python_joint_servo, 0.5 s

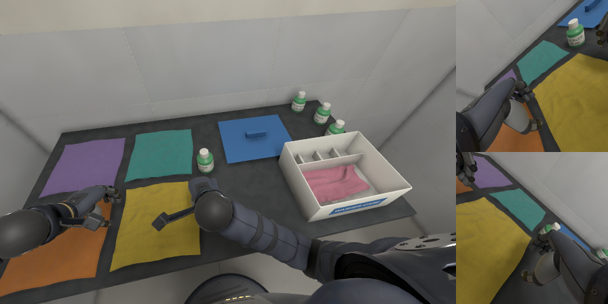R joints 13 8 -53 129 -15 -101 47, 385 2 75, 7 5 -100, 100 6 8, 49, tips 15 15 124, 21 79 125, 4 79 125, -13 80 122, -28 82 110. L joints 79 78 -106 138 31 -51 70, 412 242 96, 4 -5 -100, -98 21 -5, 49, tips 15 -15 124, 21 -79 125, 4 -79 125, -13 -80 122, -28 -81 110. Torso joints 698. Base. Head -15 50. Camera 124 -20 605, 62 -17 -77, -26 -97 0
right.servo_j([0.228, 0.148, -0.933, 2.258, -0.262, -1.771, 0.820])
right.gripper.move(0.049)
right.move_thumb(0.015, 0.015, 0.124)
right.move_index(0.021, 0.079, 0.125)
right.move_middle(0.004, 0.079, 0.125)
right.move_ring(-0.013, 0.080, 0.122)
right.move_little(-0.028, 0.082, 0.110)
left.servo_j([1.383, 1.360, -1.853, 2.401, 0.533, -0.897, 1.221])
left.gripper.move(0.049)
left.move_thumb(0.015, -0.015, 0.124)
left.move_index(0.021, -0.079, 0.125)
left.move_middle(0.004, -0.079, 0.125)
left.move_ring(-0.013, -0.080, 0.122)
left.move_little(-0.028, -0.081, 0.110)
torso.move(0.698)
base.move(0.000, 0.000, 0.000)
head.move(-0.264, 0.873)

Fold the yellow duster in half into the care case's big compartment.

right.servo_j([0.202, 0.052, -0.974, 2.051, -0.328, -1.702, 0.910])
right.move_ring(-0.013, 0.079, 0.122)
left.servo_j([1.232, 1.242, -1.895, 2.284, 0.346, -0.851, 1.356])
